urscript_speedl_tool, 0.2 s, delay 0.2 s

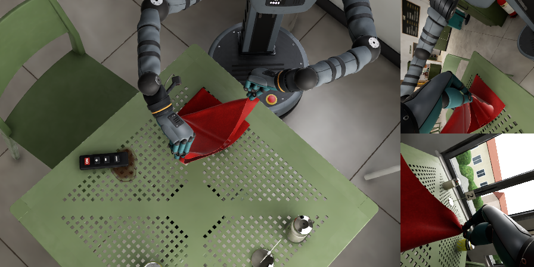R -18 1596 501, -7 81 -58, 82 -29 -50, 0, tips 11 42 124, 20 51 126, 6 45 63, -10 43 56, -22 42 51. L 193 1642 703, -36 88 -32, 63 -2 -78, 0, tips 15 -43 126, 16 -55 127, 6 -45 63, -10 -43 56, -22 -41 51. Camera 2541, 2 94 33, 100 -2 0

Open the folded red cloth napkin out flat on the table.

speedl(in_tool([-0.080, 0.093, -0.084, -0.07, -0.16, 0.33]), a=5) # right
rq_move(254) # right
set_thumb([0.000, 0.000, 0.000]) # right
set_index([0.000, 0.000, 0.000]) # right
set_middle([0.000, 0.000, 0.000]) # right
set_ring([0.000, 0.000, 0.000]) # right
set_little([0.000, 0.000, 0.000]) # right
speedl(in_tool([-0.075, 0.050, -0.151, -0.20, -0.13, -0.34]), a=5) # left
rq_move(255) # left
set_thumb([0.000, 0.000, 0.000]) # left
set_index([0.000, 0.000, 0.000]) # left
set_middle([0.000, 0.000, 0.000]) # left
set_ring([0.000, 0.000, 0.000]) # left
set_little([0.000, 0.000, 0.000]) # left
